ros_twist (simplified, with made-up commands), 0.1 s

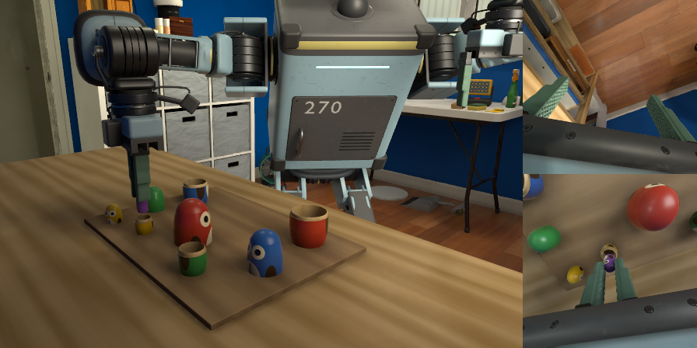R 529 -420 78, 1 0 -100, 87 48 1, 15. L 411 203 203, 0 0 -100, 0 100 0, 110. Base. Camera 1144 -267 281, -96 6 -28, 6 100 0

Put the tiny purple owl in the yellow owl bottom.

right_twist: {linear: {x: -0.001, y: 0.008, z: -0.041}, angular: {x: 0.00, y: 0.00, z: 0.00}}
right_gripper: {position: 0.000}
left_twist: {linear: {x: 0.000, y: 0.000, z: 0.000}, angular: {x: 0.00, y: 0.00, z: 0.00}}
left_gripper: {position: 0.110}
cmd_vel: {linear: {x: 0.000, y: 0.000}, angular: {z: 0.00}}
